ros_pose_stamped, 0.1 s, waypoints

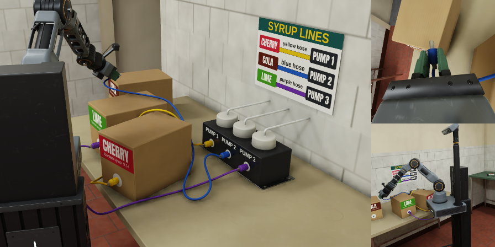R 627 -236 251, 56 -54 -63, -77 -61 -17, 20. Base. Camera -1118 -208 751, 90 -18 -39, -19 -98 0
pose: {position: {x: 0.6272, y: -0.2359, z: 0.2511}, orientation: {x: 0.796, y: -0.425, z: 0.416, w: 0.115}}
gripper: {position: 0.0202}
base: {forward: 0.0000, left: 0.0000, turn_left: 0.000}

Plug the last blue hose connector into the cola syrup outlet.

pose: {position: {x: 0.6405, y: -0.1822, z: 0.2148}, orientation: {x: 0.770, y: -0.466, z: 0.411, w: 0.146}}
gripper: {position: 0.0000}
base: {forward: -0.0003, left: 0.0000, turn_left: 0.000}
